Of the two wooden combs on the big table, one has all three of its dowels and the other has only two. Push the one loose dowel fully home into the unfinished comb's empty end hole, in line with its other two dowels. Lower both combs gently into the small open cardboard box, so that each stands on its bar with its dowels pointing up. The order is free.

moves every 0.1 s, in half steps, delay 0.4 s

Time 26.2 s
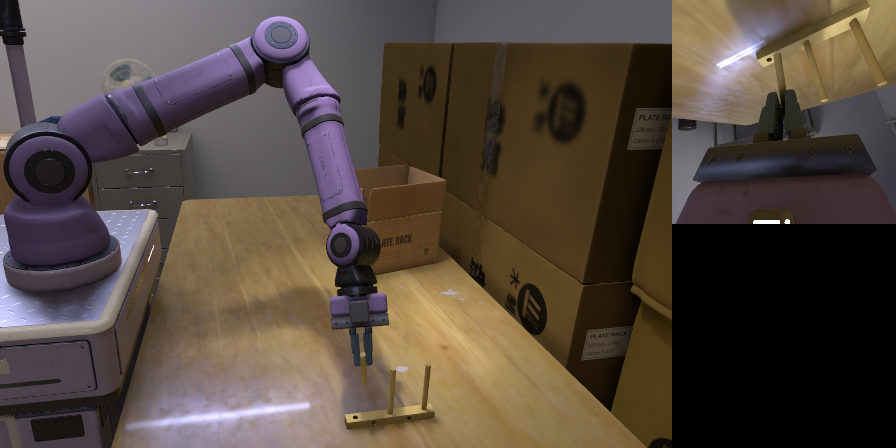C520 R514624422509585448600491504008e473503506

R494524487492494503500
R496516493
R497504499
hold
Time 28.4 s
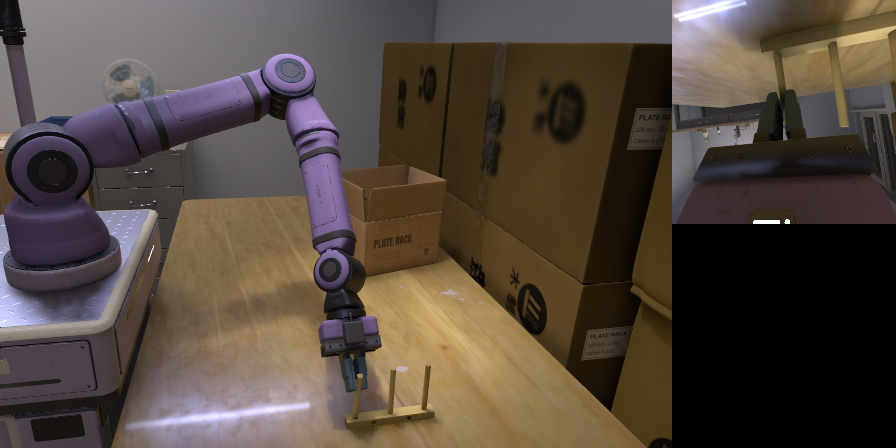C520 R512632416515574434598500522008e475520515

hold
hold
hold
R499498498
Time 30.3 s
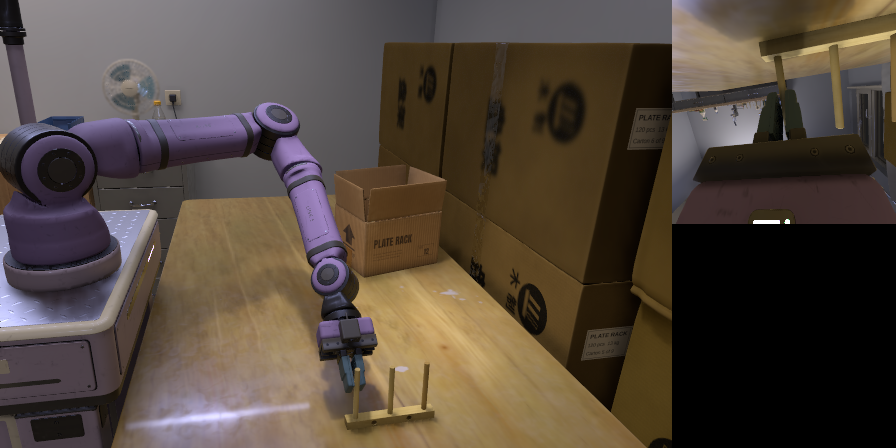C520 R511633418518557420598501522008e464547536

R500512500
R500514500
R498514501
R498512501
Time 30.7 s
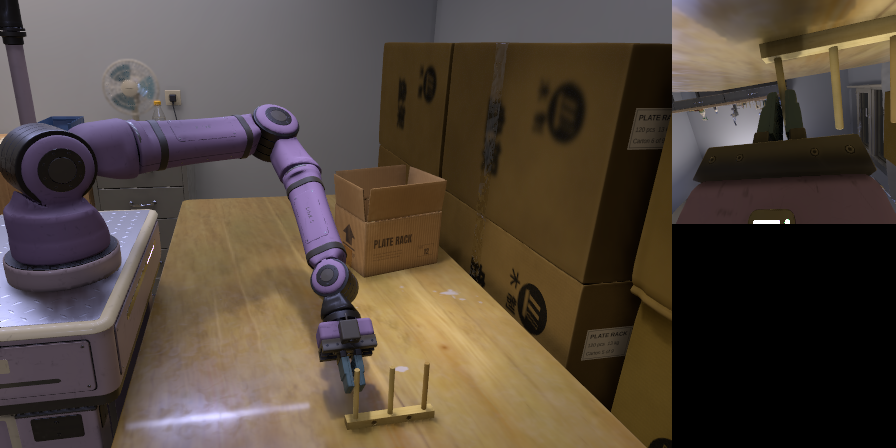C520 R511633418518557420598500522008e464548537

R498514501
hold
hold
hold
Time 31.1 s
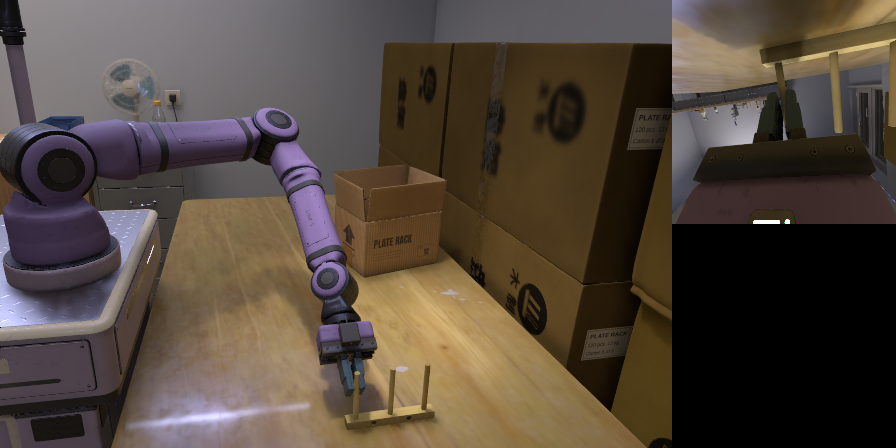C520 R511634418518556419598500522008e464550537

R498504501
R498500501503500501524
hold
R499498498
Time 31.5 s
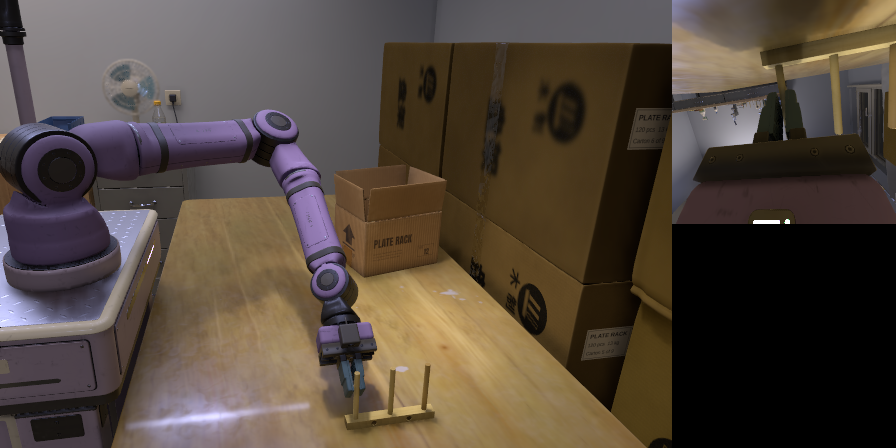C520 R511635418518556419598500522008e464551537

R499496498
hold
hold
hold
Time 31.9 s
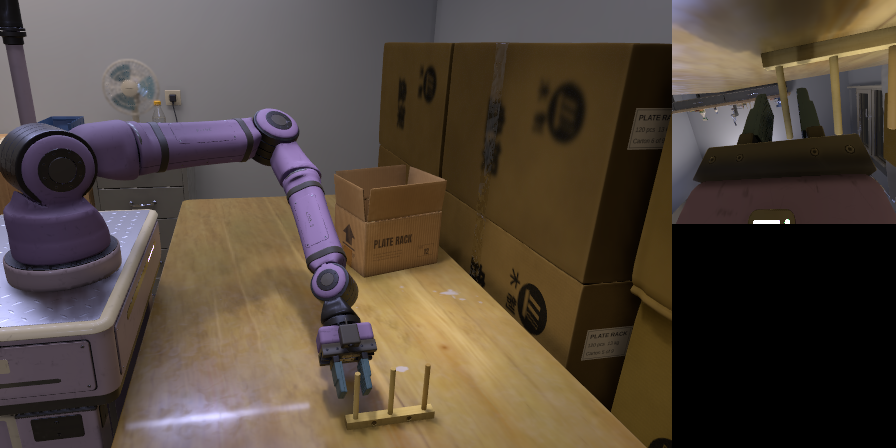C520 R511635418518557420598500522032e464550537

hold
hold
R499498498
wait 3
R497476499
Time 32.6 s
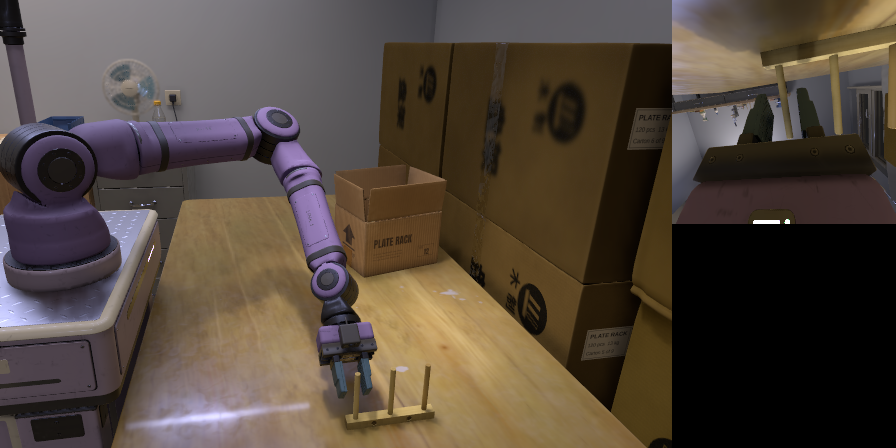C520 R511635418518557420598500522032e464549536

R497452499501500502503
R500428500503500505500
R502414499506502510500
R502422499513504517500
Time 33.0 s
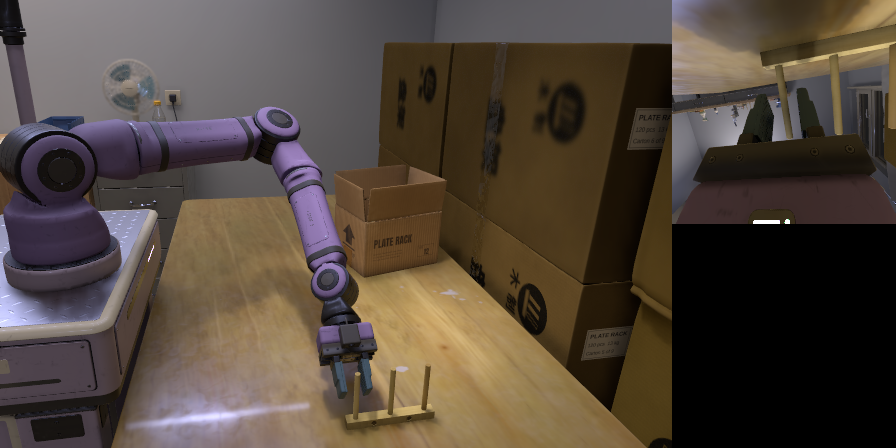C520 R511635417518557420598500522032e465549536

R502438499519504526503
R504444500521504529500
R512440500523502525503
R529436498525496517500
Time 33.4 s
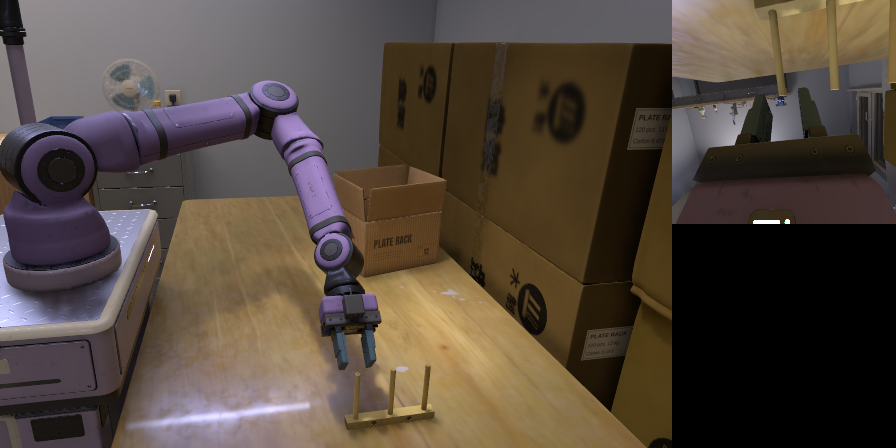C520 R512619418514561422598505522035e464534535

R549438495527490509500
R555484493522484493500
R552532496513480480503
R537558498507482474500
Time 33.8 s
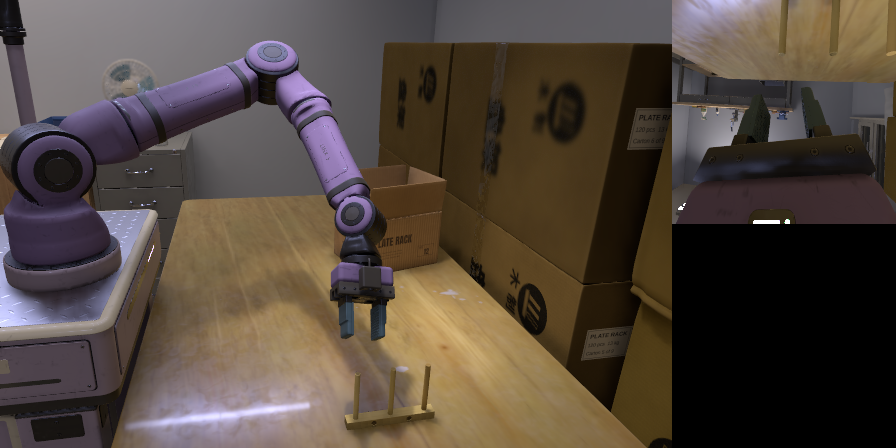C520 R514606418500575434595520522041e466513525

R521560499506486475500
R509552499504492483500
R504538502
R499520503501498497500
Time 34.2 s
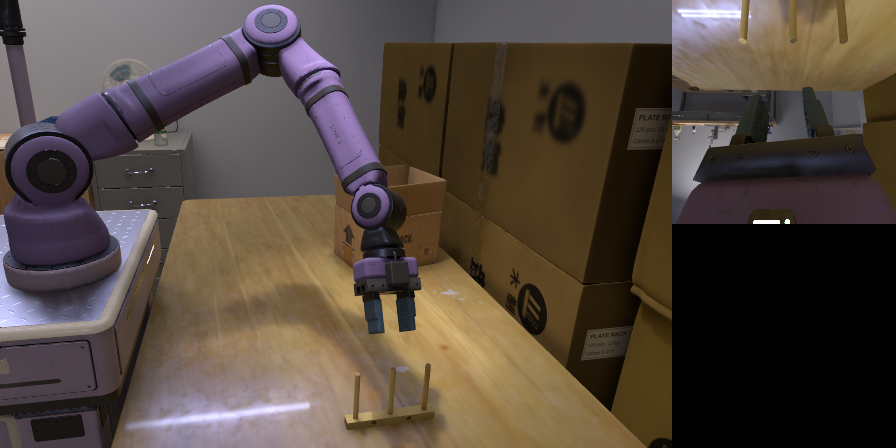C520 R526606417513583445593510537044e470497508

hold
R496498500
hold
hold
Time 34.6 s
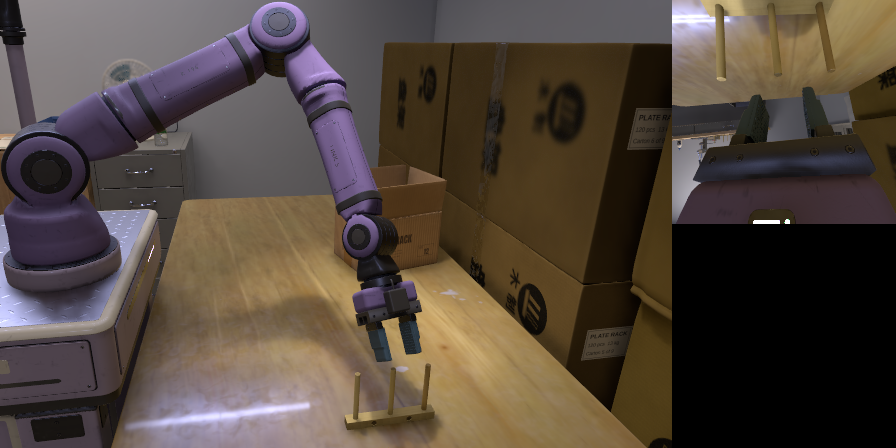C520 R528617417523582448591500541044e474497498

hold
R497512499500500500496
R498528497500500500489
R498538497500498500500
R497542499500498500497
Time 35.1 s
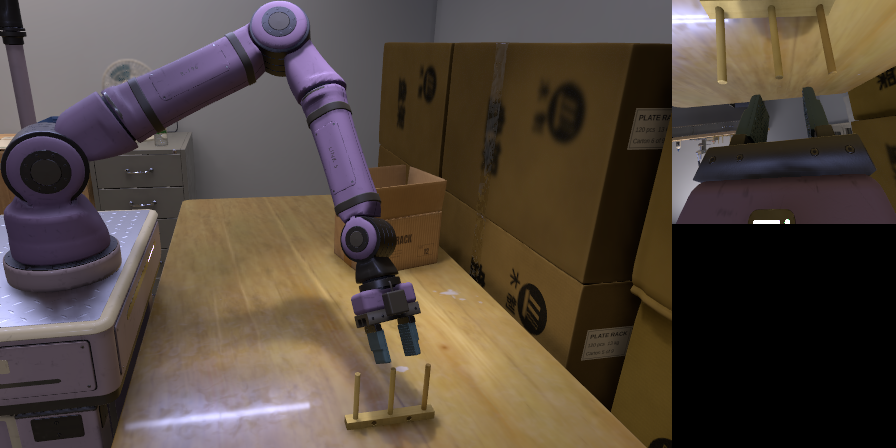C520 R528617417524582448591500542044e475497497

R497534499
R498524501
R497510499
hold
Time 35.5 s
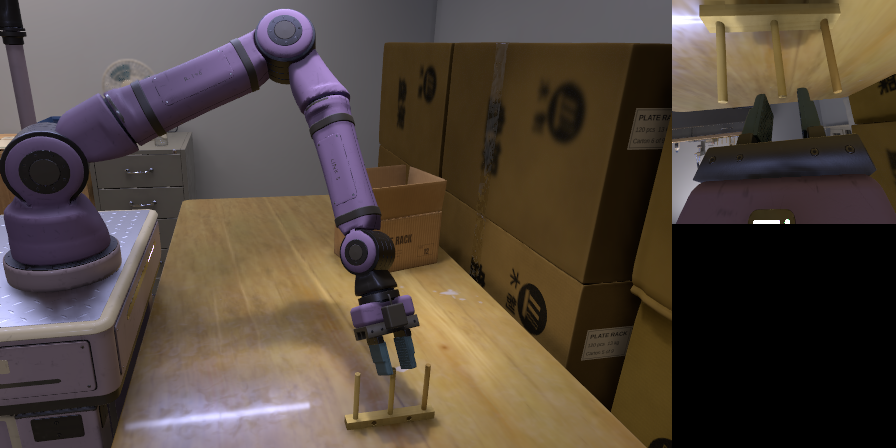C520 R528624416524582448591500542029e477500495

hold
R498498501500500500470
hold
hold
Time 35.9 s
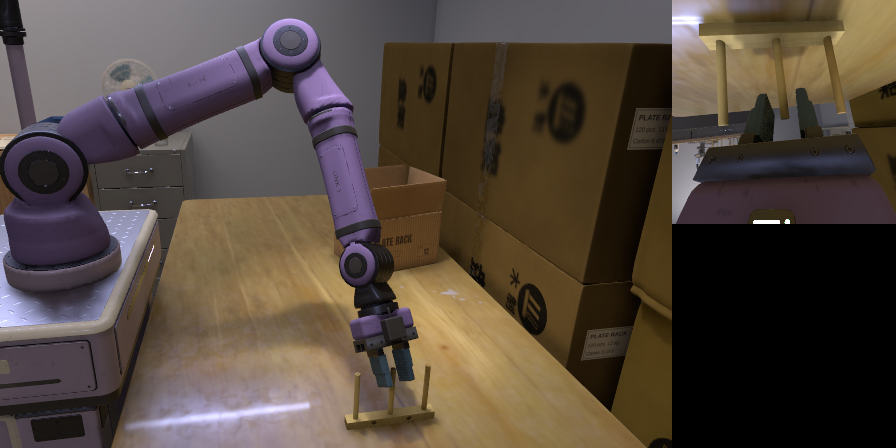C520 R528629416524582448591500543030e479504494

hold
hold
hold
R497476499
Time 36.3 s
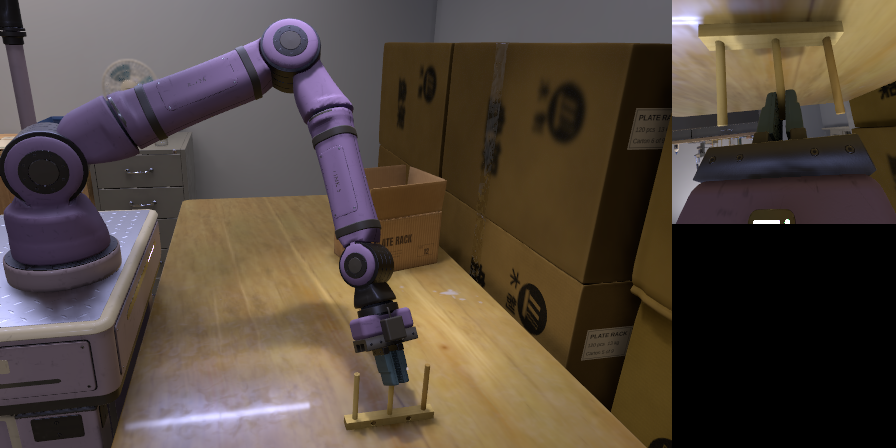C520 R528629416524582448591500542008e479504494

R499450503
R501426516500498500500
R503414534501496502500
R505412556502494503500
R507420571503490505500
R510428579504484507500
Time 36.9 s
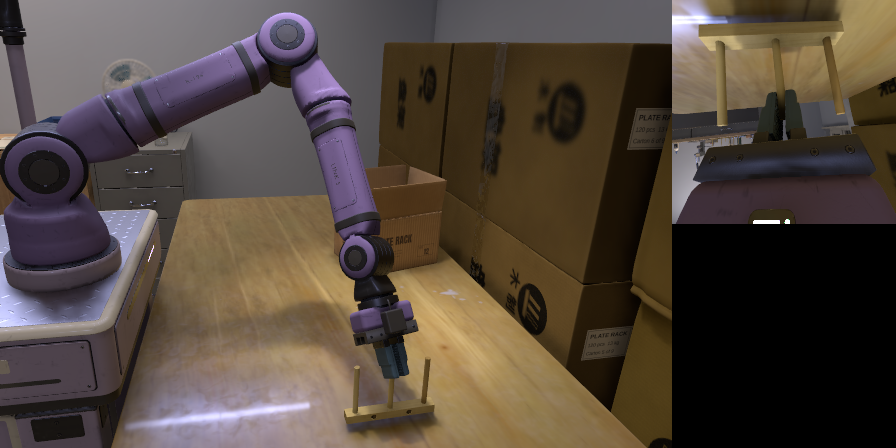C520 R528623416524582448590500543008e477500495

R510432583505478508500
R511434588506472510500
R510438591506468510500
R511442592508466509500
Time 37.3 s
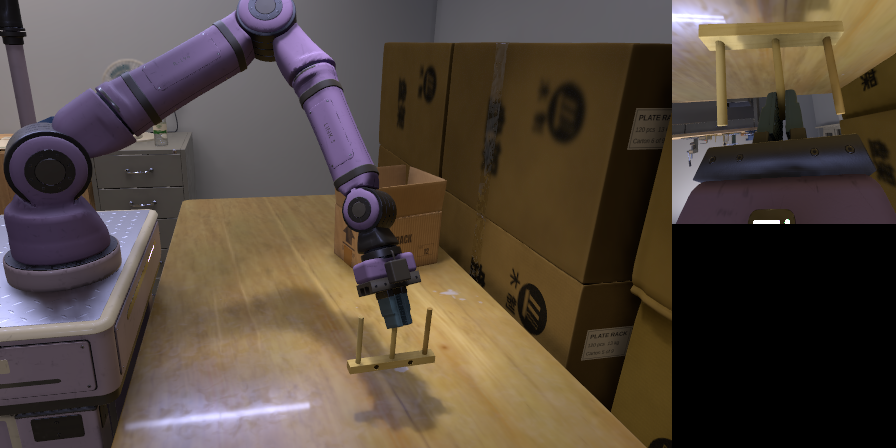C520 R529606428525584451588501547008e466489505

R512444594508466509500
R512444594507466507500
R512446597506466506500
R512450597506466506500
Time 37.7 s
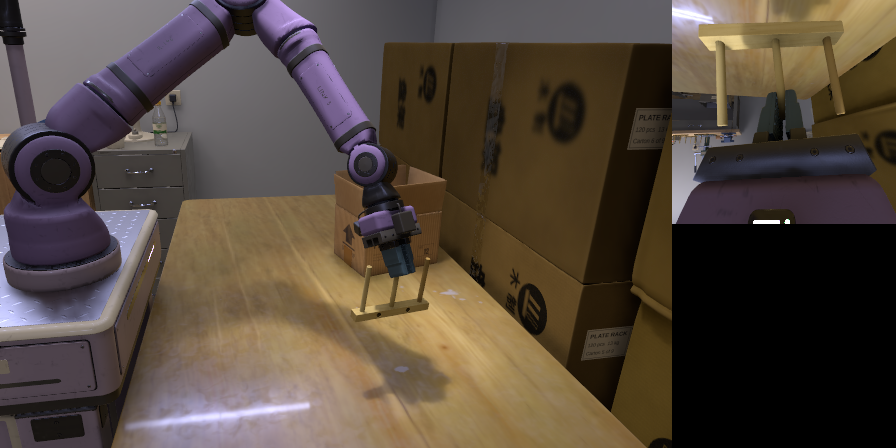C520 R532592446528588460577505564008e454477509

R511454600508464505500
R512454601507464503500
R513456598506466501500e478482495
R512458601507466500500e481486496
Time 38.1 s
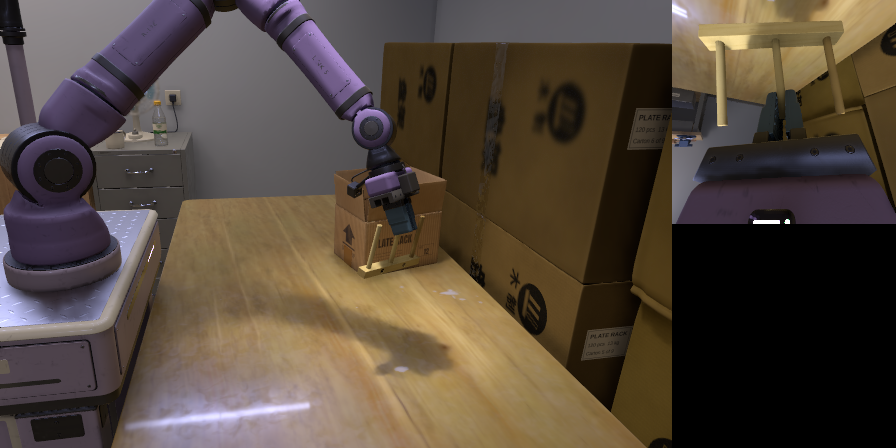C520 R535580468531591473557505582008e444467508

R512460601506464498500
R512462604506464498500
R511466602505466497500
R512468604504464495500
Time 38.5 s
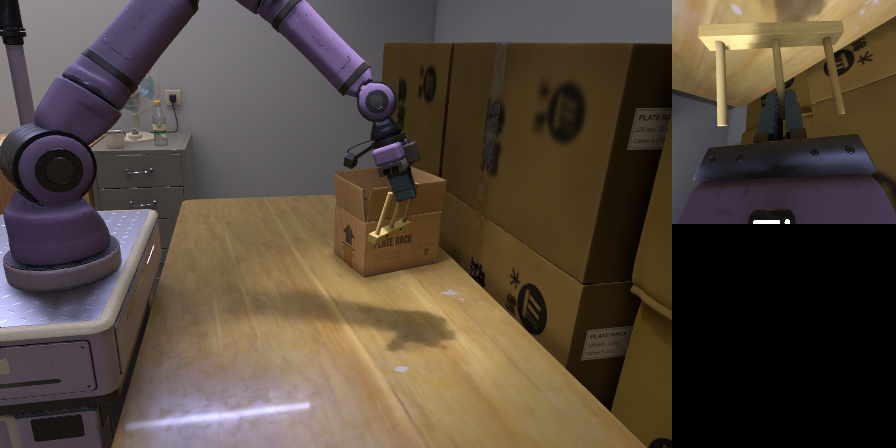C520 R538570490534593486533502595008e438461506

R512470604504464495500
R513472606506466494500
R513476606505466492500
R512478604504466491500
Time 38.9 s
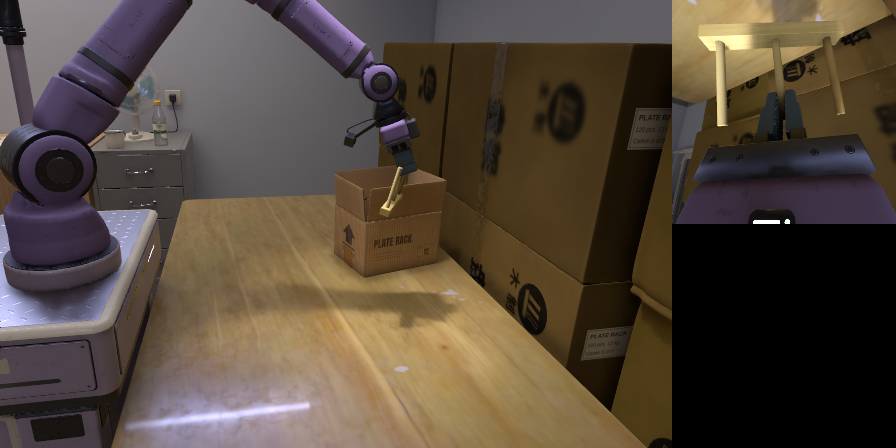C520 R542562513537593499506498600008e435459505

R513480606505466490500
R513484606504466488500
R514488607504466488500
R513490606504470488500
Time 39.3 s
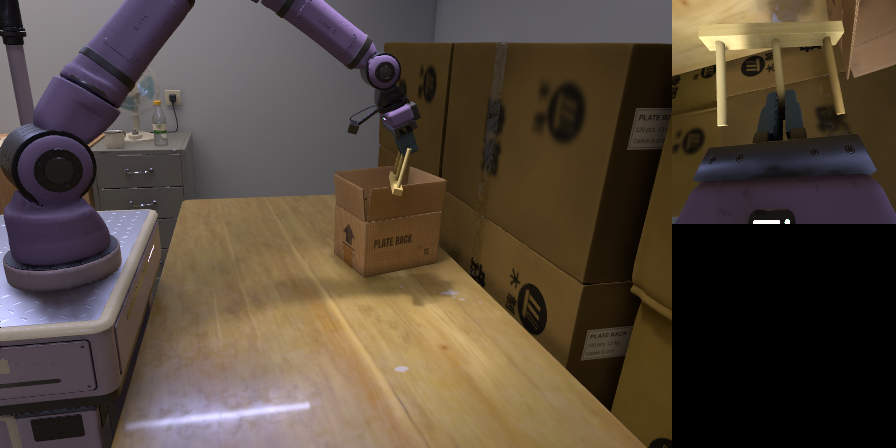C520 R545557536540591512479496598008e437461506

R512496608503472486500e521538534
R512500608502476489500e520546542
R513504606502482492500
R512510597502488492500
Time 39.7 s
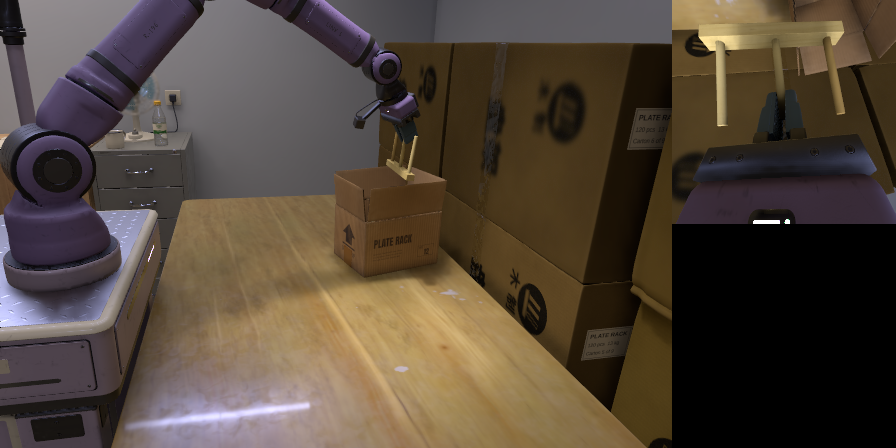C520 R548554560542587526454496589008e441465509

R508516587
R505520561501498497500
R504518536
R501508513
